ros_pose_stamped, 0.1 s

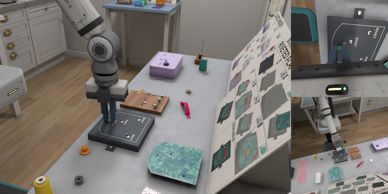R 557 80 40, 1 0 -100, 99 14 1, 11. Camera 845 -495 472, -25 83 -49, 95 30 2
pose: {position: {x: 0.5567, y: 0.0799, z: 0.0397}, orientation: {x: 0.658, y: 0.753, z: 0.005, w: 0.002}}
gripper: {position: 0.0111}

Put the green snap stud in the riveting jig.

pose: {position: {x: 0.5558, y: 0.0802, z: 0.0362}, orientation: {x: 0.658, y: 0.753, z: 0.005, w: 0.002}}
gripper: {position: 0.0087}
